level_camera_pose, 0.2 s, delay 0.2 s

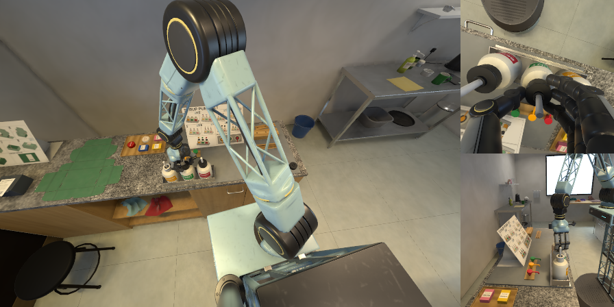R -266 771 473, 0 100 0, -94 0 -35, 45, tips 0 -33 176, 30 25 176, 0 36 178, -30 24 176. Base. Camera 940, 0 81 58, 100 0 0
R433693368500600500406500465045t500500500i500500500m500500500r500500500 B500500500

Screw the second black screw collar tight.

R433692368500600500414500551031t500516495i500498500m500485497r500498500
